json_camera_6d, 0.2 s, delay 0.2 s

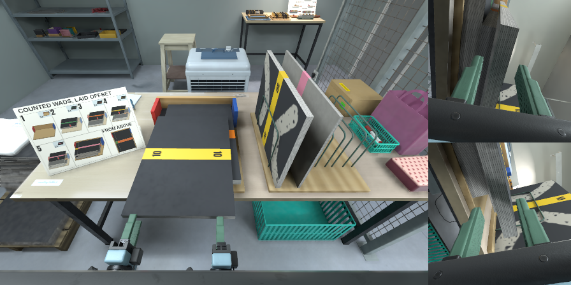R 17 255 568, -1 -70 71, 2 -71 -70, 40. L -246 247 570, 1 -70 71, 0 -71 -70, 40. Base. Head 0 45. Camera 674, 0 -71 -70
{"right": {"position": [0.017, 0.255, 0.568], "rotation": [-1.000, -0.006, -0.016, 0.016, -0.714, -0.700], "gripper": 0.040}, "left": {"position": [-0.246, 0.247, 0.570], "rotation": [-1.000, -0.006, 0.005, 0.001, -0.714, -0.700], "gripper": 0.040}, "base": [0.000, 0.000, 0.000], "head": [0.001, 0.780]}

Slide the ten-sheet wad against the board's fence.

{"right": {"position": [0.018, 0.252, 0.539], "rotation": [-1.000, -0.008, -0.016, 0.017, -0.711, -0.703], "gripper": 0.040}, "left": {"position": [-0.242, 0.243, 0.542], "rotation": [-1.000, -0.005, 0.004, 0.000, -0.711, -0.703], "gripper": 0.040}, "base": [0.000, 0.000, 0.000], "head": [-0.001, 0.780]}
